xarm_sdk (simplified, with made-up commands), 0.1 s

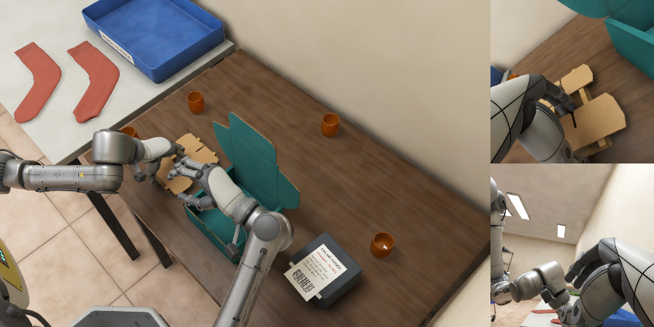R 456 -35 204, -40 81 -44, 23 55 81, 36, tips 14 25 134, 26 77 135, 7 77 135, -11 43 71. L 505 136 21, -2 0 -100, -100 -8 2, 70, tips 12 -8 134, 25 -94 135, 7 -93 135, -11 -43 71. Base. Camera 258 -559 1022, 34 47 -82, 74 -67 -7
right.set_servo_cartesian([456.4, -35.3, 203.6, 118.5, -23.6, -165.9])
right.set_gripper_position(293)
right.move_thumb(14.3, 24.9, 134.2)
right.move_index(25.7, 76.8, 135.1)
right.move_middle(6.6, 76.9, 135.5)
right.move_ring(-10.9, 43.3, 71.4)
left.set_servo_cartesian([505.4, 136.1, 21.0, 178.7, 0.2, -85.3])
left.set_gripper_position(570)
left.move_thumb(11.5, -7.7, 134.2)
left.move_index(25.5, -93.6, 135.4)
left.move_middle(6.8, -93.3, 135.2)
left.move_ring(-10.7, -43.1, 71.5)
base.move(0.0, 0.0, 0.0)

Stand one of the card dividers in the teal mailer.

right.set_servo_cartesian([456.5, -35.5, 203.5, 118.5, -23.6, -165.9])
right.set_gripper_position(296)
right.move_thumb(14.6, 24.8, 133.6)
right.move_index(25.7, 76.9, 135.2)
right.move_middle(7.4, 76.7, 135.2)
right.move_ring(-10.9, 43.3, 71.7)
left.set_servo_cartesian([507.2, 134.3, 21.7, 180.7, 0.2, -89.5])
left.set_gripper_position(549)
left.move_thumb(11.8, -8.2, 134.3)
left.move_index(25.4, -92.7, 135.4)
left.move_middle(6.8, -91.8, 135.2)
left.move_ring(-10.7, -42.9, 71.5)
